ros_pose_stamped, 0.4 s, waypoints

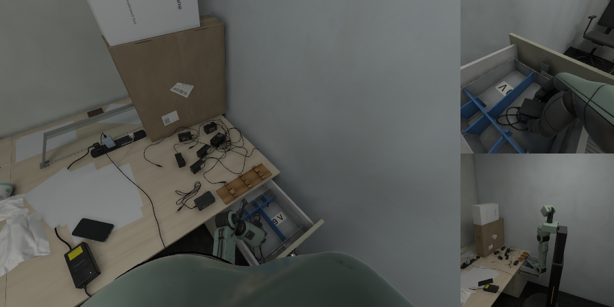R 259 -338 90, 28 -38 -88, -95 -23 -21, 36, tips 19 28 148, 30 83 149, 8 83 150, -13 51 68. Base. Head -39 50. Camera 90 -48 1040, 49 -40 -77, -63 -78 0
pose: {position: {x: 0.2585, y: -0.3383, z: 0.0895}, orientation: {x: 0.747, y: -0.618, z: 0.237, w: 0.057}}
gripper: {position: 0.0358}
thumb: {thumb_x: 0.0191, thumb_y: 0.0282, thumb_z: 0.1484}
index: {index_x: 0.0305, index_y: 0.0827, index_z: 0.1495}
middle: {middle_x: 0.0080, middle_y: 0.0834, middle_z: 0.1503}
ring: {ring_x: -0.0134, ring_y: 0.0514, ring_z: 0.0678}
base: {forward: 0.0000, left: 0.0000, turn_left: 0.000}
head: {pan: -0.680, tilt: 0.881}

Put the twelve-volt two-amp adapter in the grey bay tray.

pose: {position: {x: 0.2642, y: -0.3632, z: 0.0525}, orientation: {x: 0.748, y: -0.617, z: 0.238, w: 0.058}}
gripper: {position: 0.0212}
thumb: {thumb_x: 0.0220, thumb_y: 0.0593, thumb_z: 0.1393}
index: {index_x: 0.0291, index_y: 0.0677, index_z: 0.1455}
middle: {middle_x: 0.0073, middle_y: 0.0669, middle_z: 0.1445}
ring: {ring_x: -0.0134, ring_y: 0.0510, ring_z: 0.0680}
